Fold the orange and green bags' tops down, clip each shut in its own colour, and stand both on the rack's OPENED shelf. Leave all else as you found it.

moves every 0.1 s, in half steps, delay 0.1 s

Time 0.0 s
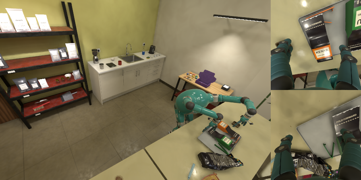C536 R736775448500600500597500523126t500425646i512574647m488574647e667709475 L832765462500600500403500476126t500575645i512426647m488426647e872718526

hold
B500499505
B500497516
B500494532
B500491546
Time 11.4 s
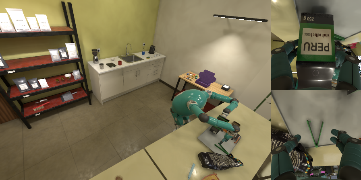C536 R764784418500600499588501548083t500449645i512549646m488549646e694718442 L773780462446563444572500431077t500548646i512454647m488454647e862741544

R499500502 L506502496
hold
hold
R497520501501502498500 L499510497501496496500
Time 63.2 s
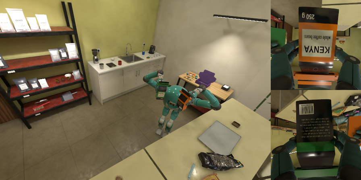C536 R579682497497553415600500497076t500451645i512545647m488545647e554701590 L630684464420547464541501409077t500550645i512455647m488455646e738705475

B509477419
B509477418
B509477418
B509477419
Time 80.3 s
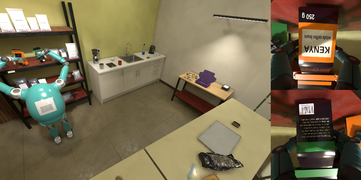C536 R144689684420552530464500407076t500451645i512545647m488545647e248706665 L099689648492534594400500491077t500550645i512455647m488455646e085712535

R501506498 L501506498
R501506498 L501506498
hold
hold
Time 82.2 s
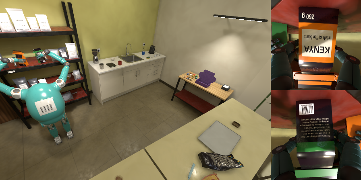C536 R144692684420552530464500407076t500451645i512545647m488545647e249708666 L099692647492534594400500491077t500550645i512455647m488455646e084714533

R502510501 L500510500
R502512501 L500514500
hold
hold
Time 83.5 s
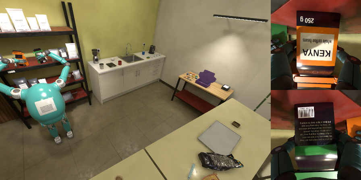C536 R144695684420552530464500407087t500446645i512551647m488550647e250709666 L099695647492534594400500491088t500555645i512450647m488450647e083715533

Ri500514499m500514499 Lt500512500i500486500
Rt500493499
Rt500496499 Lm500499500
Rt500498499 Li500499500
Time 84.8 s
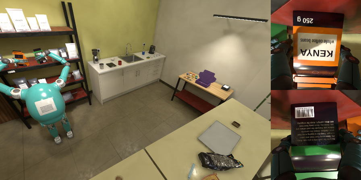C536 R144695684420552530464500407124t500429645i512570646m488570646e250709666 L099695647492534594400500491124t500571646i512430647m488430647e083715533

R500500500
hold
R503498499 L501500496
R520496492 L501496477
R542492483 L502492456e499496460
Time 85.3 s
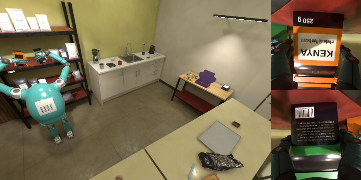C536 R144695684420552530464500407124t500429645i512570646m488570646e250709666 L099695647492534594400500491124t500571646i512430647m488430647e083715532

R555490476501500503500 L507490441
R560490474 L509490436502500501500
R560490474e554498491 L507490435
R561490470 L510492434
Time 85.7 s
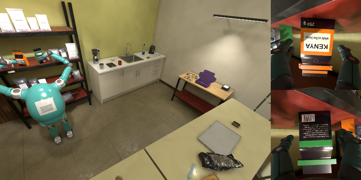C536 R156693679419551531464500407124t500429645i512570646m488570646e259710666 L101692634491533594400500491124t500571646i512430647m488430647e083715522

R562490462 L519492431
R564492454 L529492427
R563492445 L534494425
R560496442 L538496426
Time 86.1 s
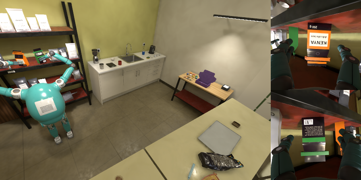C536 R170691670419551531464500407124t500429645i512570646m488570646e271710663 L106691618492533594400500491124t500571646i512430647m488430647e083716511

R551496450 L534496438
R538496462 L526498454
R519500481 L514500477
R506500496
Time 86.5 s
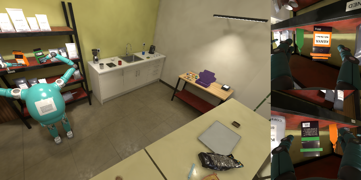C536 R180690660419550531464500407124t500429645i512570646m488570646e278711661 L112690606492533594400500491124t500571646i512430647m488430647e085717502

hold
hold
hold
hold
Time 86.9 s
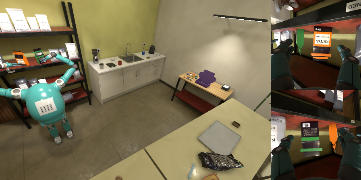C536 R180690660419551531464500407124t500429645i512570646m488570646e279711660 L113690606492533594400500491124t500571646i512430647m488430647e085717501

hold
hold
hold
hold
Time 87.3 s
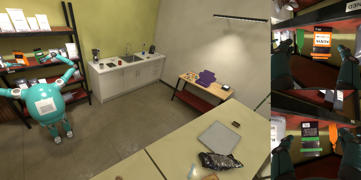C536 R180690660420551531464500407124t500429645i512570646m488570647e279711660 L113690606492533594400500491124t500571646i512430647m488430647e085717501

hold
hold
hold
hold
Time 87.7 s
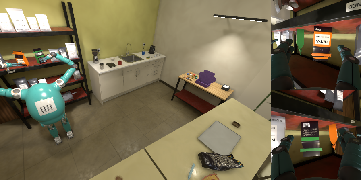C536 R180690660420551531464500407124t500429645i512570646m488570646e279711660 L113690606492533594400500491124t500571646i512430647m488430647e085717501

done
